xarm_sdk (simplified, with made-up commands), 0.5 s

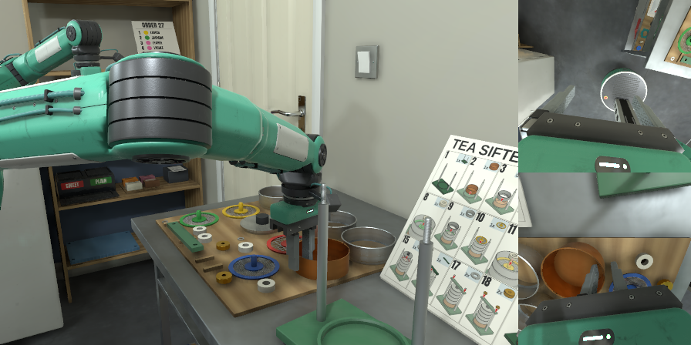R 608 -394 41, 1 0 -100, -99 -13 -1, 24. L 389 308 275, 0 0 -100, 0 -100 0, 110. Base. Camera 164 -1005 419, 49 83 -26, 86 -51 -2
right.set_servo_cartesian([608.2, -394.1, 40.7, -179.6, 0.1, -82.4])
right.set_gripper_position(189)
left.set_servo_cartesian([389.4, 308.3, 274.7, -179.9, 0.1, 0.1])
left.set_gripper_position(850)
base.move(0.0, 0.0, 0.0)

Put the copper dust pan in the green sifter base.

right.set_servo_cartesian([608.3, -393.9, 46.4, -179.6, 0.1, -82.4])
right.set_gripper_position(0)
left.set_servo_cartesian([389.6, 308.3, 274.6, -179.9, 0.0, 0.1])
base.move(0.0, -0.1, 0.0)
